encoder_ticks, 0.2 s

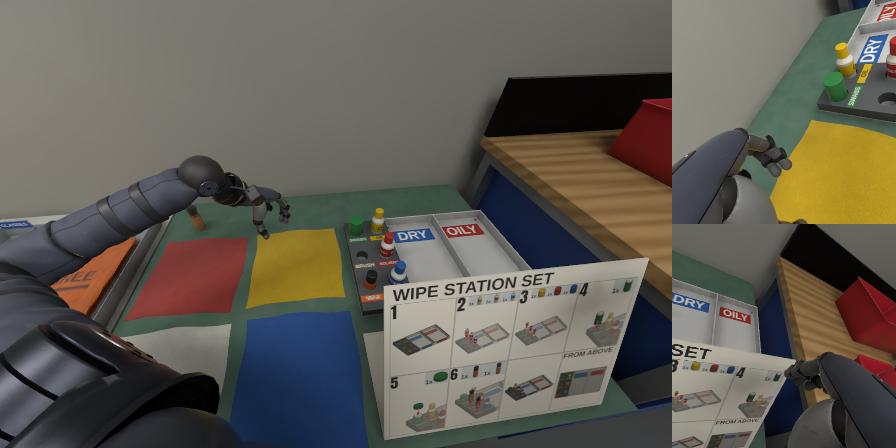R joints 110 78 -69 134 -90 95 -125, 390 -290 332, 0 0 -100, 100 0 0, 96, tips 15 -12 123, 21 106 124, 4 106 125, -13 107 122, -28 104 102. L joints 4 76 1 122 69 -66 30, 463 355 136, -2 -11 -99, -100 9 1, 52, tips 15 -13 125, 24 -80 125, 7 -81 125, -10 -40 66, -21 -39 60. Torso joints 671. Base. Head 24 44. Camera 125 33 567, 66 29 -69, 41 -91 0
3301,2941,1259,3568,1029,3132,621,96,15,-12,123,21,106,124,4,106,125,-13,107,122,-28,104,102,2091,2908,2056,3440,2828,1292,2391,52,15,-13,125,24,-80,125,7,-81,125,-10,-40,66,-21,-39,60,671,0,0,2048,2321,2548

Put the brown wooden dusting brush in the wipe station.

3301,2940,1259,3568,1029,3133,621,96,15,-12,123,21,106,124,4,106,125,-13,107,122,-28,104,102,1946,2905,2221,3390,2860,1297,2309,52,15,-13,125,24,-80,125,7,-81,125,-10,-40,66,-21,-39,59,671,0,0,2048,2320,2548
